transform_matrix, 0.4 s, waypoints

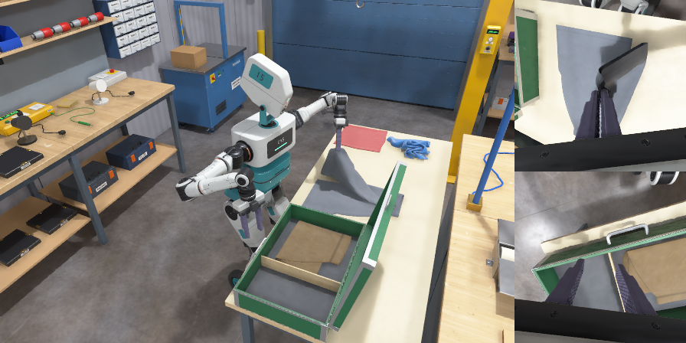R 370 -467 219, 14 -3 -99, 17 99 0, 56. L 317 283 236, 20 -29 -94, -53 77 -35, 4. Base. Camera 1176 -1301 1319, -56 60 -57, 75 66 -4
right matrix: -0.976 0.172 0.137 0.370 0.170 0.985 -0.026 -0.467 -0.139 -0.002 -0.990 0.219; gripper: 0.056
left matrix: -0.822 -0.534 0.197 0.317 -0.569 0.771 -0.286 0.283 0.001 -0.348 -0.938 0.236; gripper: 0.004
base: 0.000 0.000 0.000

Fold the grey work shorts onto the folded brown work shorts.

right matrix: -0.976 0.172 0.136 0.369 0.170 0.985 -0.026 -0.467 -0.139 -0.002 -0.990 0.219
left matrix: -0.829 -0.525 0.192 0.318 -0.559 0.779 -0.284 0.281 0.000 -0.343 -0.939 0.236; gripper: 0.006
